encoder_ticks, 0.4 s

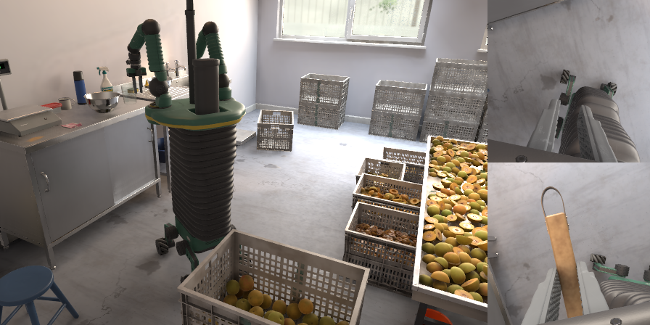R joints -4 14 -4 124 -16 39 78, 428 -246 1062, 8 -18 -98, -92 -40 0, 22. L joints 80 0 75 121 0 60 -2, 382 218 1153, -1 -1 -100, 4 -100 1, 24. Torso joints 733. Base. Camera -1932 884 1663, 78 -49 -39, -53 -85 1
2006,2207,2005,3456,1869,2489,2939,22,2954,2051,2904,3421,2050,2725,2022,24,733,0,0,2048

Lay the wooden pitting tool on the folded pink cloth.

2007,2203,2004,3461,1869,2487,2938,0,2957,2038,2902,3423,2064,2726,2009,24,733,66,110,2192
